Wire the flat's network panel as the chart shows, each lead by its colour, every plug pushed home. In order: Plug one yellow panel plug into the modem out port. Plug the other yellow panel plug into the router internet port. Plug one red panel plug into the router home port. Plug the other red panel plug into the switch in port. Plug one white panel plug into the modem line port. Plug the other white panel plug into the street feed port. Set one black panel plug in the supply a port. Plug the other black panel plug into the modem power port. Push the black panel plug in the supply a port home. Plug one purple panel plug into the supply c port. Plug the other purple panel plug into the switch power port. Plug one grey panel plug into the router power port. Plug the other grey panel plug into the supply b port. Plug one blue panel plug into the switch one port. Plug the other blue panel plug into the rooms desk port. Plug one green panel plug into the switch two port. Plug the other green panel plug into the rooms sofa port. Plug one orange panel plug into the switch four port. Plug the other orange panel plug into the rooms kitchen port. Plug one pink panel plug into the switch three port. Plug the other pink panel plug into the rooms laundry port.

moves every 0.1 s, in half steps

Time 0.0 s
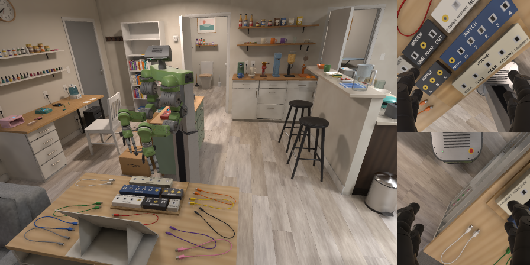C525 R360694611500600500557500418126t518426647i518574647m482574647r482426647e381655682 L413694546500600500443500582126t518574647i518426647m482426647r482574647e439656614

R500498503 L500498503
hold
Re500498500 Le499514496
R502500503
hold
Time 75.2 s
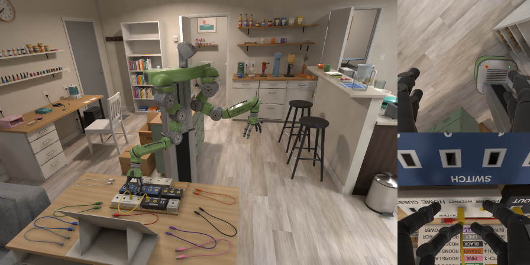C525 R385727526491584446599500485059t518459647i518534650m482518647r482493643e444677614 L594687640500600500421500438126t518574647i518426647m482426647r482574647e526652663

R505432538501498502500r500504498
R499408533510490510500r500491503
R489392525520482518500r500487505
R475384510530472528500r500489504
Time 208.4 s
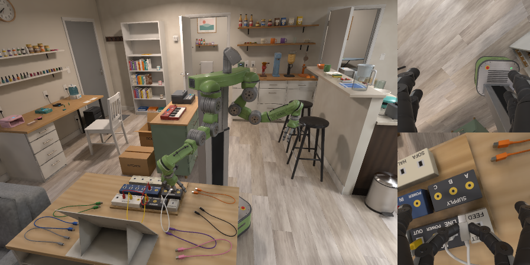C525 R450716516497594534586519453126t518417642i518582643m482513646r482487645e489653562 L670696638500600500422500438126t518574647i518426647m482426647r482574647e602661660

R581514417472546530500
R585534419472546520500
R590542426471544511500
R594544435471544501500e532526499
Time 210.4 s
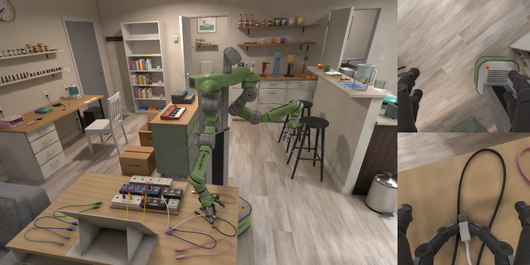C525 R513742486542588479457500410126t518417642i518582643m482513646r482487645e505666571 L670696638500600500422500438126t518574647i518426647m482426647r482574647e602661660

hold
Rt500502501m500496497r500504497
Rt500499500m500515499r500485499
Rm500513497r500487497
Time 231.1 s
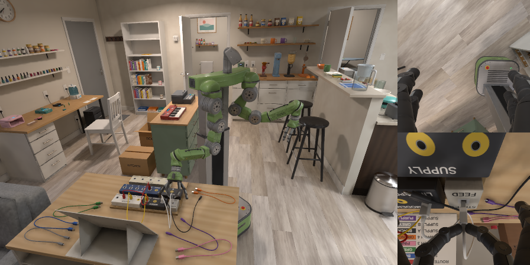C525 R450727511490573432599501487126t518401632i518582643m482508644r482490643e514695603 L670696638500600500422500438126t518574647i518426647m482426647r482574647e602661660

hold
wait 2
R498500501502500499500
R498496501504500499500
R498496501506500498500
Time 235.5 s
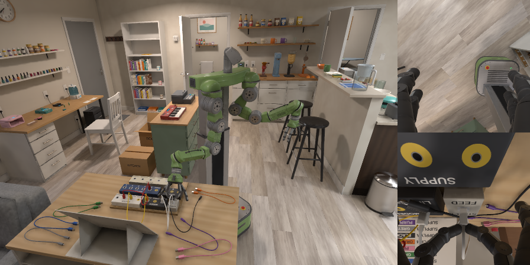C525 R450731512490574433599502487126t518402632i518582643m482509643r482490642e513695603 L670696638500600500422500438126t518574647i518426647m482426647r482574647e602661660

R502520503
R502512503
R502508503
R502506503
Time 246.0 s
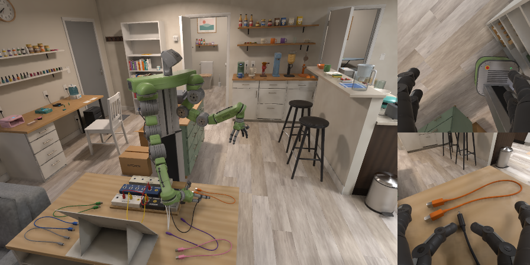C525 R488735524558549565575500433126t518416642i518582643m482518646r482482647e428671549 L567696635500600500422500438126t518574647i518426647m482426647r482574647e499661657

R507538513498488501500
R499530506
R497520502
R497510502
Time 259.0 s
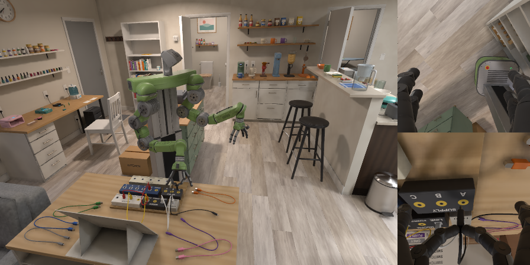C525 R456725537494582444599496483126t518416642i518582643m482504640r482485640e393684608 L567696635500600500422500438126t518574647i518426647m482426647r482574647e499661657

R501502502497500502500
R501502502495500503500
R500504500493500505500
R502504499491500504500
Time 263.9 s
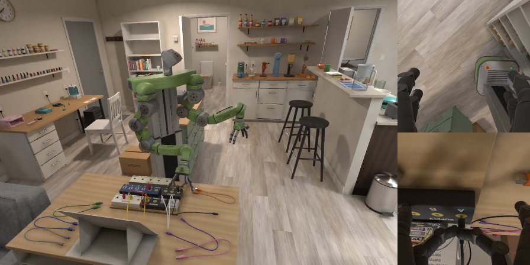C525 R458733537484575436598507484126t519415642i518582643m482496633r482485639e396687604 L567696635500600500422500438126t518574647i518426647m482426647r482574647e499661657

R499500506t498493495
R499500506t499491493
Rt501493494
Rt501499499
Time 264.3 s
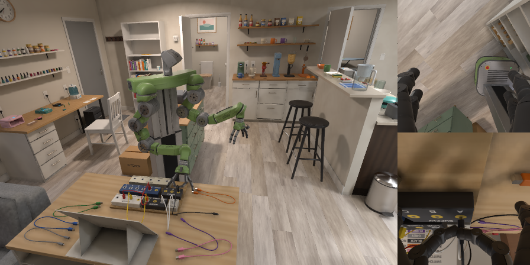C525 R458734538487575435599503484126t518406635i518582643m482496633r482485639e394686605 L567696635500600500422500438126t518574647i518426647m482426647r482574647e499661657

R498498501t501505504
Rt500509506
Rt500514508m500499503r500504503
Rt500507504m500517510r500500505
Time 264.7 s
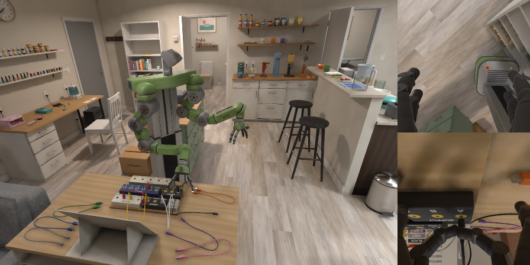C525 R458733538487575435599502483126t518413640i518582643m482497635r482485642e393686605 L567696635500600500422500438126t518574647i518426647m482426647r482574647e499661657

Rt500506504m500518510r500499505
R499502498t501509505m500518509r500497504
Rt501512507
Rt501513507m500505503
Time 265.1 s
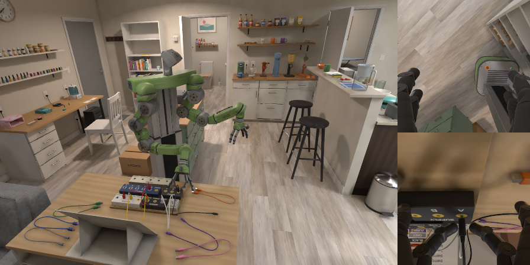C525 R458733538486575435598503483126t519416643i518582643m482517646r482482647e394686605 L567696635500600500422500438126t518574647i518426647m482426647r482574647e499661657

hold
Rt500507504
Rt499501500
Rt498495497
Rt498490493
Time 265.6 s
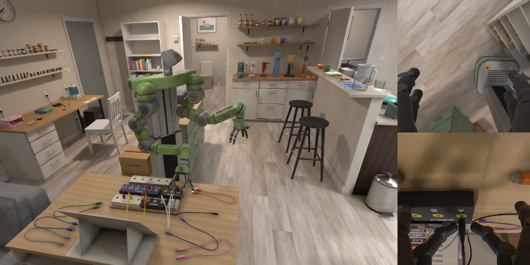C525 R458733538486575435598503483126t518415642i518582643m482518647r482482647e394686605 L567696635500600500422500438126t518574647i518426647m482426647r482574647e499661657

Rt498489492
Rt499492494
Rt501500500
R496494501506500498500t502508505
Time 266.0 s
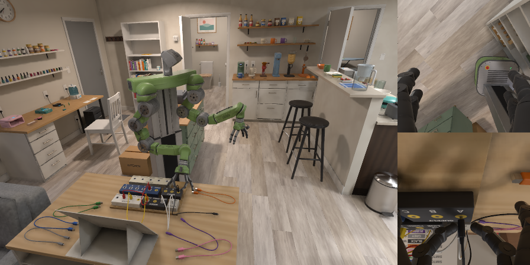C525 R458733538487575435599502483126t517404635i518582643m482518647r482482647e393686605 L567696635500600500422500438126t518574647i518426647m482426647r482574647e499661657

R493486497512500496500t501511507
R492482496517500496500t501510505
R491480494518500494500t500506503
R491480494518500494500
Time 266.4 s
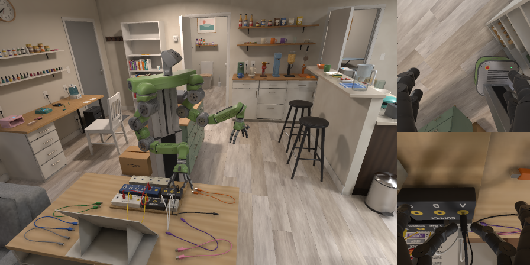C525 R457730537490582443599501484126t518417642i518582643m482518647r482482647e394685607 L567696635500600500422500438126t518574647i518426647m482426647r482574647e499661657

R491480494518500494500
R495486496512500496500
Rt500499500
hold
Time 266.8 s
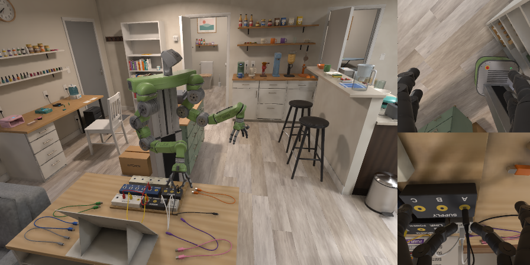C525 R456728537492587451599500484126t518417642i518582643m482518647r482482647e396684607 L567696635500600500422500438126t518574647i518426647m482426647r482574647e499661657

hold
R500500500
R502500499
hold
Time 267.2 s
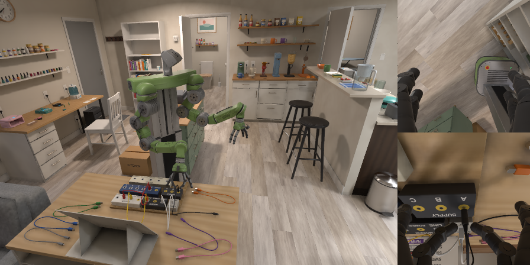C525 R456728536492587451599500484126t518416642i518582643m482518647r482482647e396684607 L567696635500600500422500438126t518574647i518426647m482426647r482574647e499661657

hold
hold
Rm500486497r500513497
hold
Rm500489498r500511498
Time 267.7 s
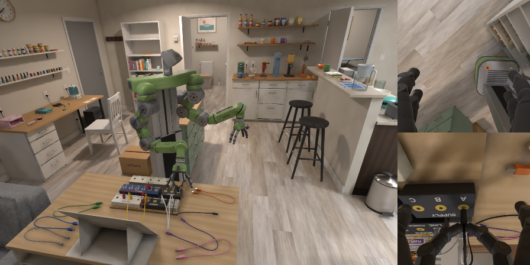C525 R456728536492587451599500484126t518416642i518582643m482509645r482491645e396684607 L567696635500600500422500438126t518574647i518426647m482426647r482574647e499661657

Rm500493499r500507499
Rm500489497r500511497
Rm500486495r500514495
Rm500483492r500518493
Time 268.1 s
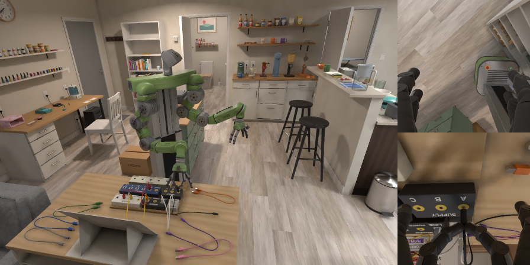C525 R456728536492586450599500484126t518416642i518582643m482508646r482492646e396684607 L567696635500600500422500438126t518574647i518426647m482426647r482574647e499661657

Rm500480489r500520490
Rm500478487r500522487
Rm500477487r500523487
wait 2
Rm500488492r500512492
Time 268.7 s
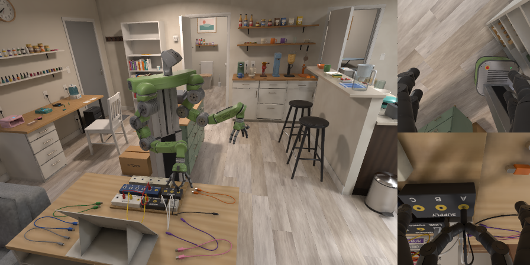C525 R456728536492586450599500484126t518416642i518582643m482508646r482492646e396684607 L567696635500600500422500438126t518574647i518426647m482426647r482574647e499661657

Rm500487491
hold
Rm500487493
Rm500488493r500512493
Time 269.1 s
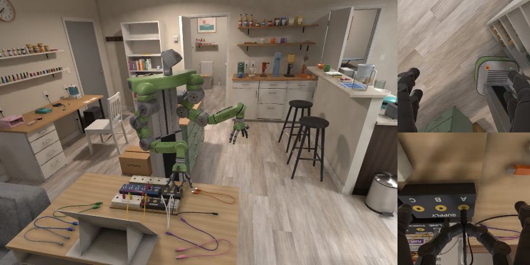C525 R456728536492587451599500484126t518416642i518582643m482508645r482492645e396685607 L567696635500600500422500438126t518574647i518426647m482426647r482574647e499661657

hold
hold
hold
hold
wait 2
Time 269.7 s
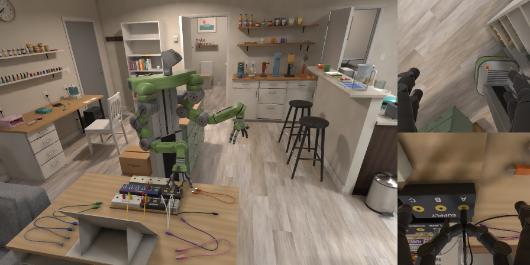C525 R456728536492587451599500484126t518416642i518582643m482508644r482492644e396685607 L567696635500600500422500438126t518574647i518426647m482426647r482574647e499661657

R500496500
hold
hold
hold
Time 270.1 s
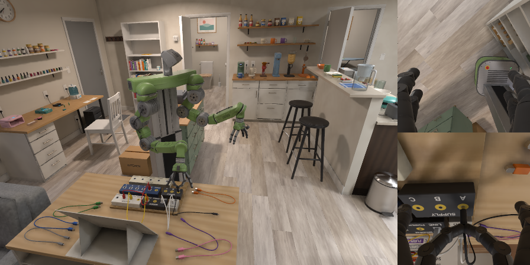C525 R456728536492587451599500484126t518416642i518582643m482506643r482494643e396684607 L567696635500600500422500438126t518574647i518426647m482426647r482574647e499661657

hold
hold
Rm500516501r500484501
Rm500515500r500485500
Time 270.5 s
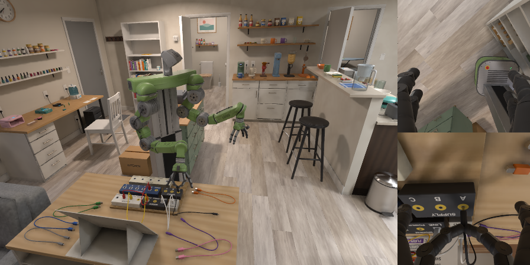C525 R456728536492587451599500484126t518416642i518582643m482511643r482489643e396684607 L567696635500600500422500438126t518574647i518426647m482426647r482574647e499661657

Rm500517501r500483501
Rm500507502r500493502
Rm500500503r500500503
Rm500496503r500504503
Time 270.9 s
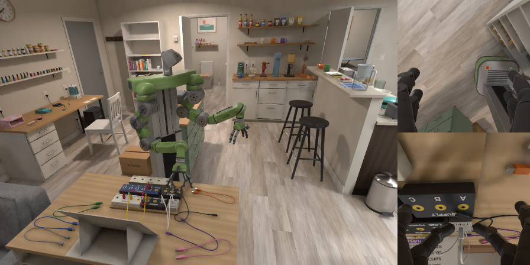C525 R456728536492587451599500484126t518417642i518582643m482522645r482478646e396684607 L567696635500600500422500438126t518574647i518426647m482426647r482574647e499661657

hold
hold
Rt500501500
hold
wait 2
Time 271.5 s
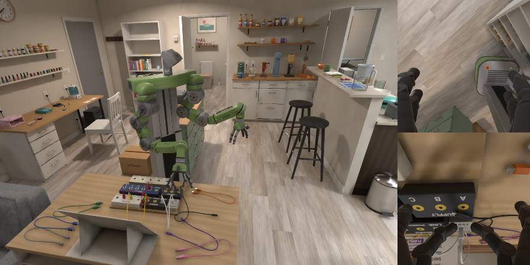C525 R456728536492587451599500484126t518418643i518582643m482518647r482482647e396684607 L567696635500600500422500438126t518574647i518426647m482426647r482574647e499661657

R500484510t500499500
R502466520
R503446532
R506432540
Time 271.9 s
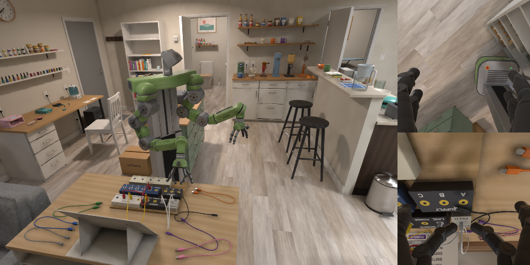C525 R457720541492586450599500484126t518417642i518582643m482518647r482482647e395683607 L567696635500600500422500438126t518574647i518426647m482426647r482574647e499661657

R508412549
R511404553502504496500
R522420541510516483500
R534448520521532468500
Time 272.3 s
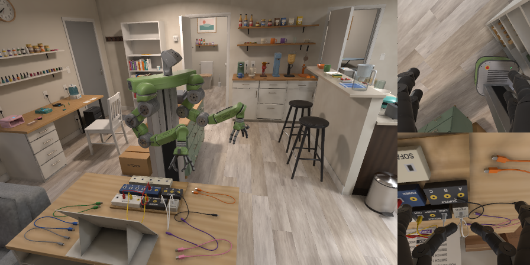C525 R461703550496589454597493477126t518417642i518582643m482518647r482482647e396677604 L567696635500600500422500438126t518574647i518426647m482426647r482574647e499661657

R549472497526542457500
R563488482528544453500
R574502462528544450500e552506480
R576512445529542447500e550514474
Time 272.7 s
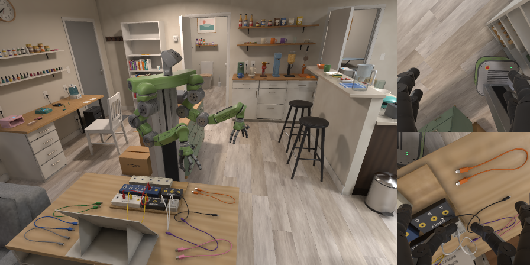C525 R475702546515595472578471445126t518417642i518582643m482518647r482482647e405674602 L567696635500600500422500438126t518574647i518426647m482426647r482574647e499661657

R575518429529540447500e548518468
R571524417529540447500
R564530407529540447500
R557536400529540447500
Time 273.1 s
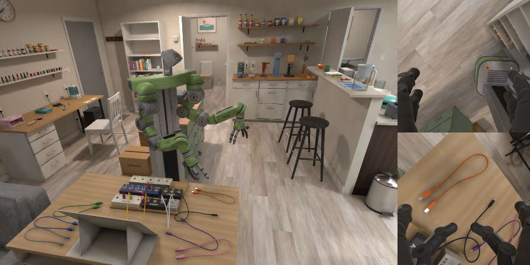C525 R490707529542590484547464419126t518417642i518582643m482518647r482482647e415677594 L567696635500600500422500438126t518574647i518426647m482426647r482574647e499661657

R548540395529538447500
R540542395530538449500
R531546399532538448500
R524550407532540448500
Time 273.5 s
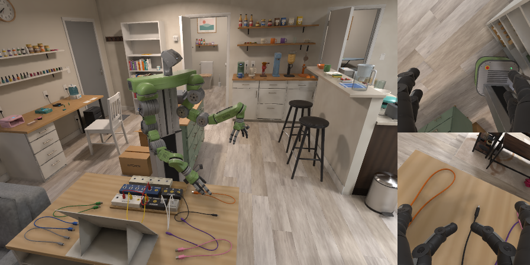C525 R499716508567573489511475404126t518417642i518582643m482518647r482482647e419680583 L567696635500600500422500438126t518574647i518426647m482426647r482574647e499661657

R515550421529538452500
R507544438524532458500
R501538457520528466500
R497534472517522473500
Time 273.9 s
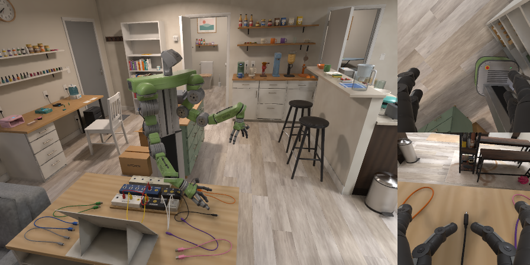C525 R502724496582555485485494401126t518417642i518582643m482518647r482482647e419683576 L567696635500600500422500438126t518574647i518426647m482426647r482574647e499661657

R497530485512516482500
R497526492506510488500
R499516496
hold
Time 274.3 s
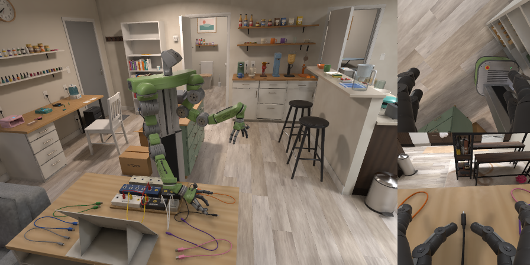C525 R502728494585550482479500402126t518417642i518582643m482518647r482482647e419685576 L567696635500600500422500438126t518574647i518426647m482426647r482574647e499661657

R500500503
hold
R500500503
R507508500
